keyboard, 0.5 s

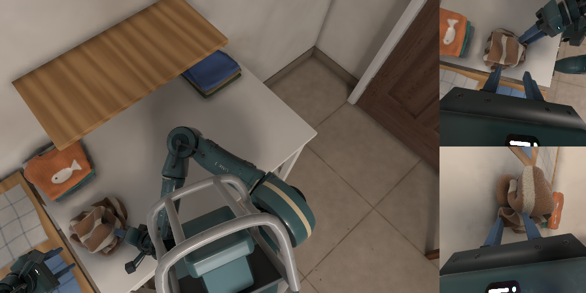R -304 1066 192, -73 63 27, -60 -77 21, 41. L -421 929 101, 27 83 48, 67 20 -72, 46. Base. Camera 1891, 1 90 43, 100 -1 0

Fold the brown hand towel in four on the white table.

R> a5 w2 x10
